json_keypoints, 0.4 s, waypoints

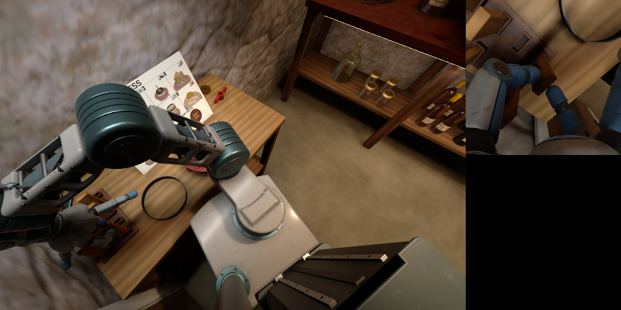R 258 411 135, 5 -14 -99, -94 -33 0, 18, tips 0 -18 157, 124 0 138, 0 18 157, -124 0 138. Base. Camera -5 130 738, 40 -25 -88, -52 -85 0
{"arm": {"points": [251.9, 427.7, 253.5, 275.8, 417.0, 134.9, 240.2, 404.7, 134.8], "thumb": [0.0, -18.3, 157.1], "index": [123.9, 0.0, 138.3], "middle": [0.0, 18.3, 157.0], "ring": [-123.9, 0.0, 138.3]}, "base": [0.0, 0.0, 0.000]}

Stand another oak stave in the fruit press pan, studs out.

{"arm": {"points": [251.7, 427.6, 253.7, 271.4, 415.5, 135.1, 244.3, 406.1, 135.0], "thumb": [0.0, -14.3, 157.1], "index": [123.6, 0.0, 138.2], "middle": [0.0, 14.3, 157.0], "ring": [-123.5, 0.0, 138.6]}}
